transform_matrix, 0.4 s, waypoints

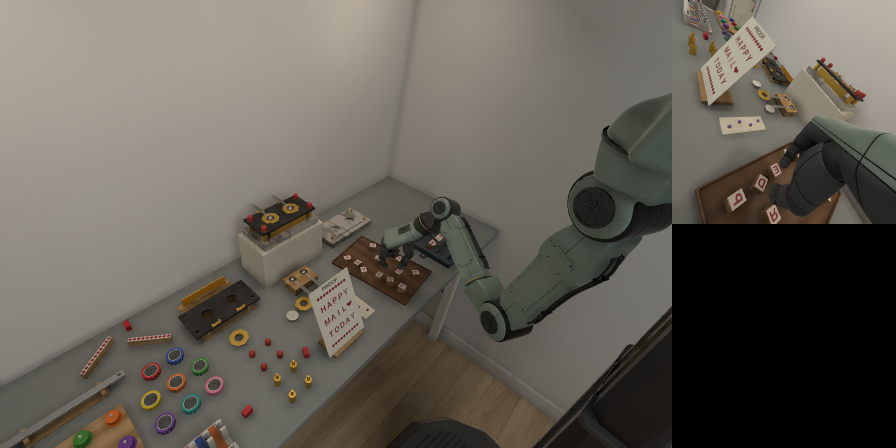R 534 -46 91, 0 -1 -100, 71 70 0, 15, tips 20 32 148, 21 80 150, 8 53 89, -13 49 80. Base. Camera 3 678 931, 59 -52 -62, -62 -78 5
matrix: -0.705 0.710 0.005 0.534 0.710 0.705 -0.005 -0.046 -0.007 0.000 -1.000 0.091; gripper: 0.015; thumb: 0.020 0.032 0.148; index: 0.021 0.080 0.150; middle: 0.008 0.053 0.089; ring: -0.013 0.049 0.080
base: 0.000 0.000 0.000

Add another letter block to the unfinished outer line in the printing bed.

matrix: -0.705 0.709 0.001 0.528 0.709 0.705 0.004 -0.040 0.002 0.003 -1.000 0.035; index: 0.020 0.080 0.150; middle: 0.008 0.052 0.090; ring: -0.013 0.049 0.079
